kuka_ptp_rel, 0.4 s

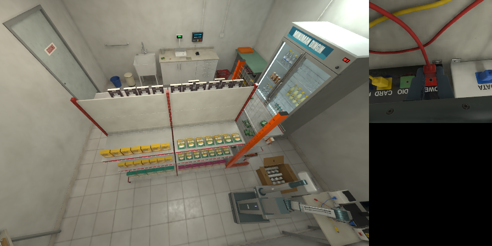R joints 20 44 17 94 53 1 -71, 760 -62 43, 69 8 -72, -10 99 1, 17. Torso joints 466. Base. Camera -1114 7 1804, 4 57 -82, 100 -4 2

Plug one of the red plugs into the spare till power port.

PTP_REL {A1 -5.16, A2 0.95, A3 -6.58, A4 -4.26, A5 0.43, A6 3.84, A7 2.74}
GRIP(0.0)
